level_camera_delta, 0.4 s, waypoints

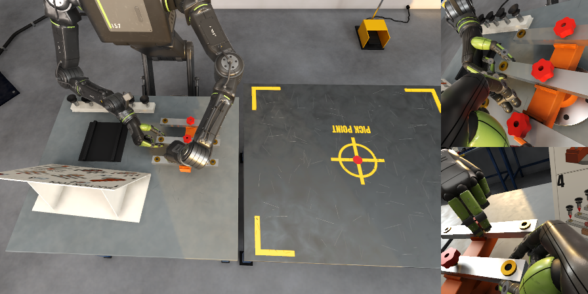R -257 884 479, 84 54 -6, -7 1 -100, 13, tips 16 26 124, 17 65 125, 6 45 63, -10 43 56, -22 42 51. L -159 861 389, -1 100 -1, 75 0 -66, 50, tips 15 -13 124, 24 -78 125, 7 -78 125, -10 -41 61, -21 -39 55. Base. Camera 965, -2 89 45, 100 3 0

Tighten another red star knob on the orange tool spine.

R500500499500501501487t504534486i504468486m500500500r501500500l501499501 L503500499500403500499t500499501i500500500m500499500r500500503l500500503 B501500500
